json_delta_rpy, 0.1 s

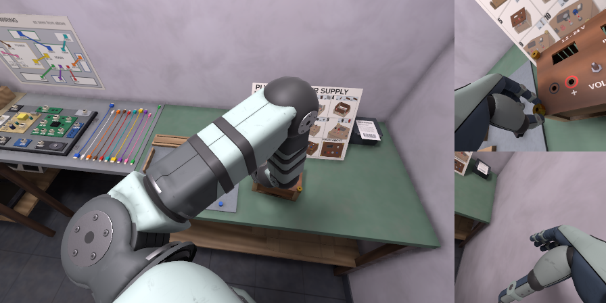R 332 -454 549, 0 0 -100, 100 0 0, 81, tips 13 -10 103, 18 89 104, 3 90 105, -11 90 102. L 472 254 94, -1 1 -100, -54 -84 -1, 4, tips 9 -27 105, 19 -49 106, 6 -37 59, -8 -35 52. Base. Head 43 52. Camera 109 50 763, 45 42 -79, 69 -73 0

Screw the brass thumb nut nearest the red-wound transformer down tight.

{"left": {"grip": 0.00}}
